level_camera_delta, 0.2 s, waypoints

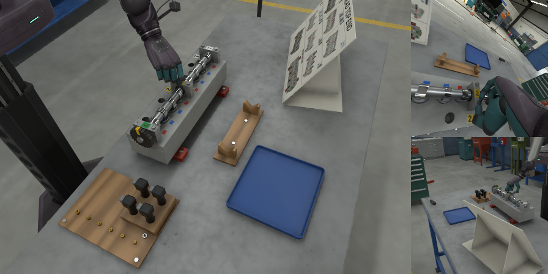R -123 566 699, 2 100 -3, 58 -3 -81, 6, tips 17 32 106, 18 62 108, 7 44 71, -10 41 61, -22 40 55. Base. Camera 1568, -4 76 65, 100 5 0

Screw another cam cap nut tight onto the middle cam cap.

R500497500500500500499t500500500i500501501m499500502r500500502l501500502 B500500500
